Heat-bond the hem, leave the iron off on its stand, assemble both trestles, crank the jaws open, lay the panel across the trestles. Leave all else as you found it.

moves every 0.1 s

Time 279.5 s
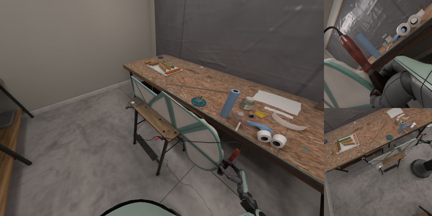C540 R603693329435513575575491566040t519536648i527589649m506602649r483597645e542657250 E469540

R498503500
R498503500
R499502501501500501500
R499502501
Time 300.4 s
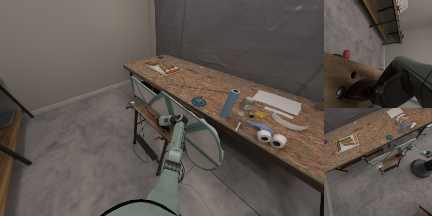C540 R505687419501576565400500502002t520541649i521571650m508554576r487552567e512646303 E469540

R501501500500496499500
hold
hold
Rt499507498i501492498
R500501500500499500500t500502499i500498499
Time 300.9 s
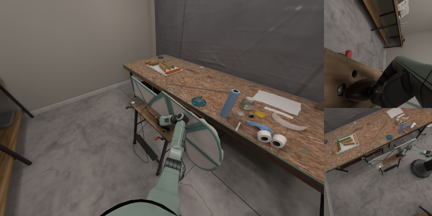C540 R506687419500576565400501499002t520541648i521571650m508554576r487552567e512645304 E469540

Rt500499500i500501500
hold
R500500500t500499500
Rt500499500i500501500
Rt500497500i499503500
Rt500493500i499508499m500500502r500498504
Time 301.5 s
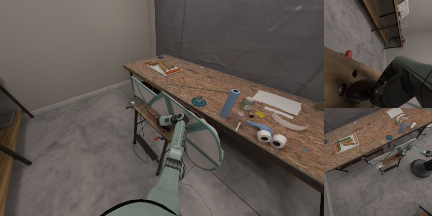C540 R506688419499576565400501498006t520539649i521574650m508554576r487552567e513645304 E469540

Rt500493500m500498508r500497507
Ri499505500m500499505r500497508
Rm500499507r500499507
Rm499500506r500500505
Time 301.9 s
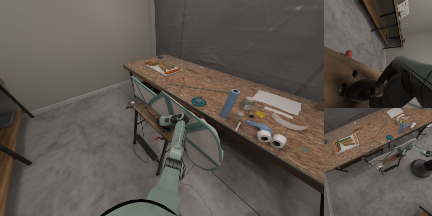C540 R506688419499576565400501498016t519532649i520582650m508553583r487548576e513644304 E469540

R500498498i500499500m499500506r500500503
R500492493m500500503r500500502
R499486488500501500500t500498500i500501500m500500502
R495481484499504500500t500497500i500502500
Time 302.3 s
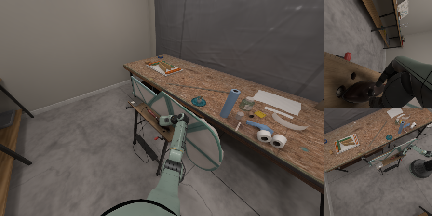C540 R505684416500576565400501498016t519531649i520582650m508552588r487548580e512647302 E469540

R489480481499508501500t500498500
R483481482499512501500t500496500i499504500
R480482482499515501500t500498500i499502500
R479482483499517501500t500496500i499504500
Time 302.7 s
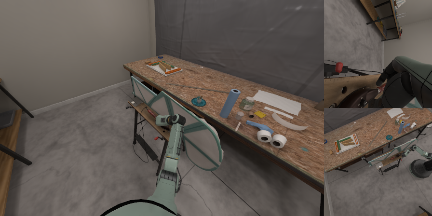C540 R500676408510577563401500516022t519527649i520585650m508552589r487548580e506655292 E469540

R479482483498516502500t500499500i500501500
R481483484498515502500t500496500i500504500
R484486486499513501500t500499500i500501500
R488490490500509500500t501496500i500504500
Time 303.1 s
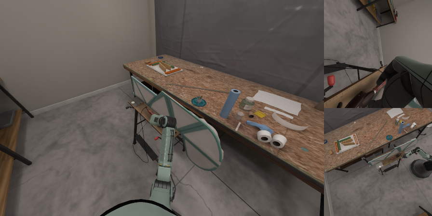C540 R492668401522579557408498538027t519525649i520588650m508552589r487548580e499659284 E469540

R493494494500505500500t501493500i500506500
Rt500490500i500509500
Rt500489500i500510500
R500500500
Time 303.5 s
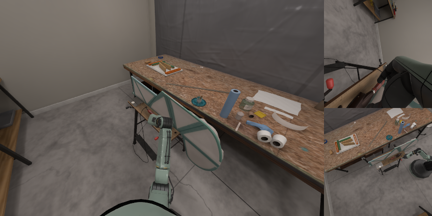C540 R490667399525579556409498542041t519515649i520597650m508552589r487548580e498660283 E469540

hold
hold
Ri500501500 E501497
E503480
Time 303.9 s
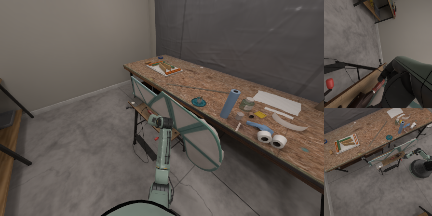C540 R491667399525579556409498542047t520511649i520601650m508552589r487548580e498660283 E469540

E507454
E510435
E510435
E506456
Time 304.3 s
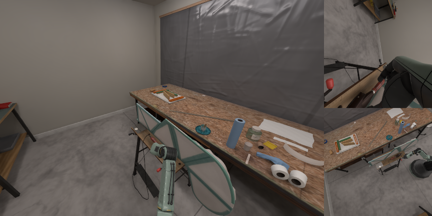C526 R497672398527579555411498546047t520511649i520601650m508552589r487548580e500666281 E471526

hold
hold
hold
hold
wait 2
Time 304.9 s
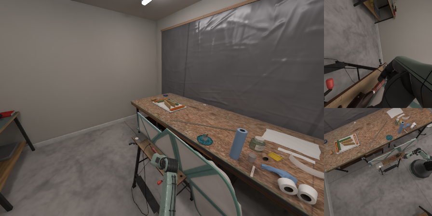C523 R498674397527579555411498546047t520511649i520601650m508552589r487548580e500667281 E472523

R497499496498502502500t500501500i500499499
R493497492495505505500t500502500
R488494487493507508500t500503500i500499500
R485492483491508510500t500508500i500495500m500500498r500500498
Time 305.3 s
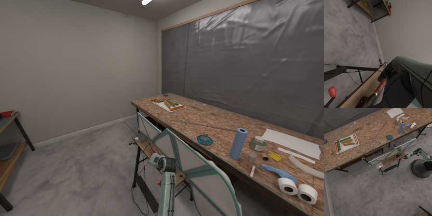C523 R494672393524585546416494553044t520513649i520600650m508552589r487548580e500667281 E472523

R484493481490508510500t500501500i500498500m500500501r500500501
R484493482490508511500t500504500i500495500m500500499r500500499
R484493482490509511500t499500500i500499500m500500501r500500501
R484492481490509511500t500503500i500497500
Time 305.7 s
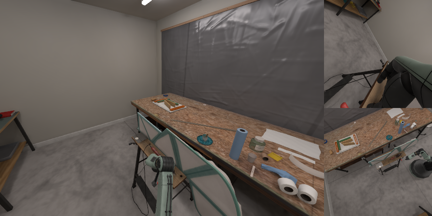C523 R486669384514594531425490565038t519517649i520596650m508552589r487548579e498667281 E472523

R484492481490508511500t500501500i500499500
R485493482490508511500t500502500i500497500
R485494482490509511500t500506500i500494500m500500498r500500498
R485494481489509511500t500502500i500498500m500500501r499500500
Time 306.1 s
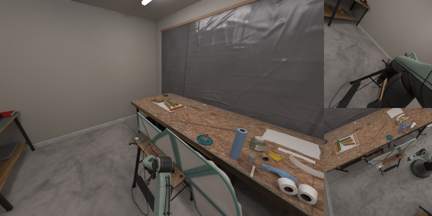C523 R479667374501599515436489576032t519521649i520591650m508552588r487548579e497667280 E472523

R484493481489508511500t500501500i500498500m500500501r500500501
R484493482490508511500t500505500i500495500m500500499r500500499
R486494483491508510500t500499500i499500500m500501500r501500500
R488495484492507509500t500504500i500497500m500500499r500500499
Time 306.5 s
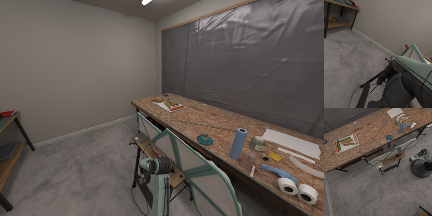C523 R472664366486599502448491585029t519522649i520589650m508553589r487548579e496668279 E472523

R491496489494505507500t500499500i500501500m500500501r500500501
R495498493496503504500
Rt500499500
hold
R500500500
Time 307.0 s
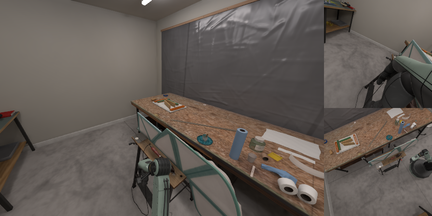C523 R470663363481598497452493587029t519522649i520590650m508552589r487548580e496668278 E472523

hold
R500499500
R500495500e500494500
R500487500e500486500
R500479500e500480501
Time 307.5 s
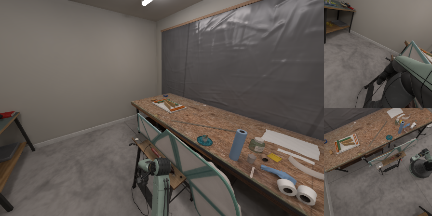C523 R470663363481598497451493587029t519522649i520590650m508552589r487548580e496669278 E472523

R500476500e500478503
R500475500e500478503
R500479500e500479501
R500485500e500481496
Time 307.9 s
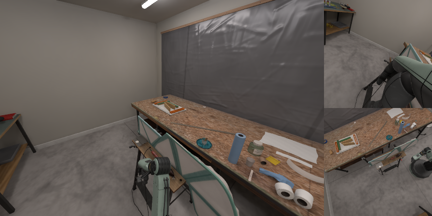C523 R470662363481598497451493587029t519522649i520590650m508552589r487548580e496669279 E472523

Re500489496
hold
hold
hold
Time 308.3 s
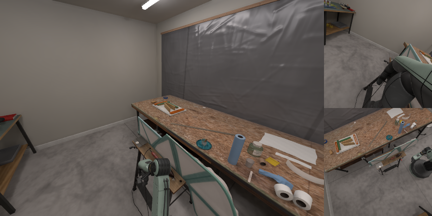C523 R470663363481598497451493587029t519522649i520590650m508552589r487548580e496668278 E472523

hold
hold
B504500503
B510500507
B517500511
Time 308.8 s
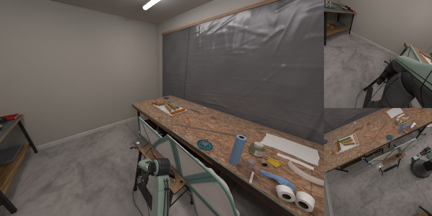C523 R469663364481598498451493587029t519522649i520590650m508552589r487548580e496668279 E472523

B523500515
B530501520
R499500500 B536501524
B541501526
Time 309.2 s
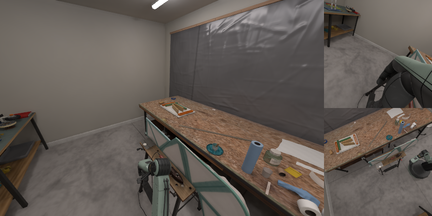C523 R469663363481598498451493587029t519522649i520590650m508552589r487548580e496668279 E472523

R498501501 B546501530
B551502534
B554502537
B557502538
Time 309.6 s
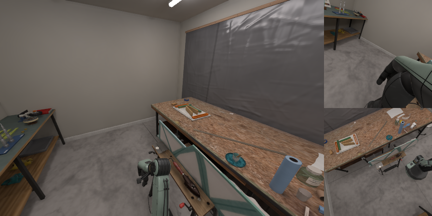C523 R469663363481598497451493587029t519522649i520590650m508552589r487548580e496668278 E472523

B560502539
B563502541
B564503542
B564503543
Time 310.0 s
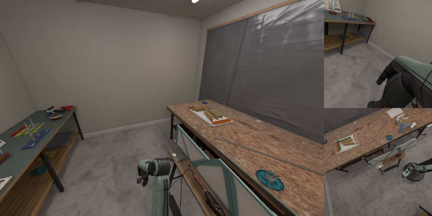C523 R469663363481598497451493587029t519522649i520590650m508552589r487548580e496668278 E472523

B563503541
B563502541
B561502540
B558502539
